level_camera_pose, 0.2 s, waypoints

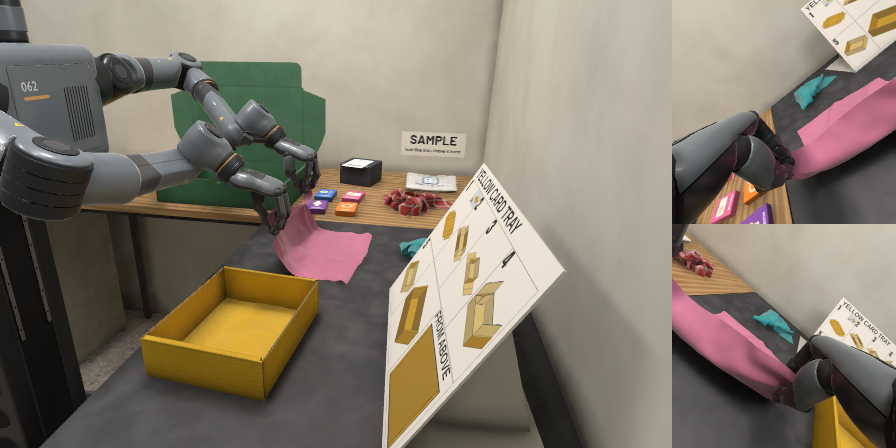R -123 344 899, 17 98 -2, 98 -17 -11, 0, tips 16 35 125, 24 49 124, 6 48 125, -13 48 121. L -75 330 1133, 17 98 -4, -97 18 18, 0, tips 16 -36 122, 23 -46 123, 6 -49 124, -13 -48 121. Base. Camera 444, 0 35 93, 100 -1 0
R469586475517598498598483489000t500500500i500500500m500500500r500500500 L481583533517598496403518518000t500500500i500500500m500500500r500500500 B500500500

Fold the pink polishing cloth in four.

R464589476518598498598481489000t502517494i499492496m500496498r500501500 L477585534519598496404520518000t502491497i499505498m500502499r499499500
